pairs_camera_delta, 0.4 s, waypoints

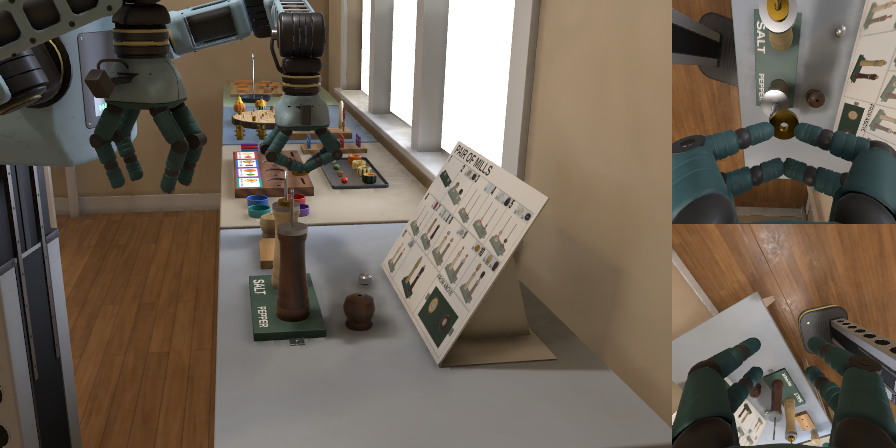R -212 -57 817, -1 95 31, -95 -11 30, 48, tips 18 -32 131, 19 32 131, -19 32 131, -19 -32 131. L -54 -75 1139, -1 95 31, 98 -6 19, 16, tips 19 16 109, 19 -16 109, -19 -7 105, -19 6 105. Base. Camera 542, 1 -95 -31

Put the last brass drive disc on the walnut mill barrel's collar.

R: position x=+0 y=+0 z=+0 grip=-1 thumb thumb_x=+0 thumb_y=+0 thumb_z=+0 index index_x=+0 index_y=+0 index_z=+0 middle middle_x=+0 middle_y=+0 middle_z=+0 ring ring_x=+0 ring_y=+0 ring_z=+0 | L: position x=-14 y=+16 z=-6 rotation rx=-0.1 ry=-0.1 rz=+0.3 grip=-15 thumb thumb_x=+0 thumb_y=-6 thumb_z=-4 index index_x=+0 index_y=+11 index_z=-7 middle middle_x=+0 middle_y=+2 middle_z=-1 ring ring_x=+0 ring_y=-2 ring_z=-2 | base forward=+0 left=+0 turn_left=+0.0
